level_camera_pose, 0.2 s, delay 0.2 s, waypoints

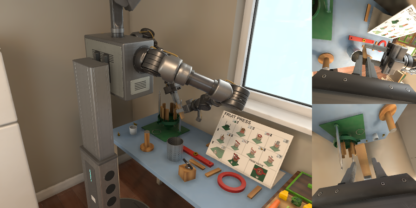R 164 633 1378, -58 52 63, -74 0 -67, 46. L 141 593 1402, 35 86 -38, 58 -52 -63, 11. Base. Camera 1667, 0 40 92, 100 -1 0
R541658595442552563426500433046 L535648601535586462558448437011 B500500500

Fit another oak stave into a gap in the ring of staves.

R546657588 L543644608531589466568454443000
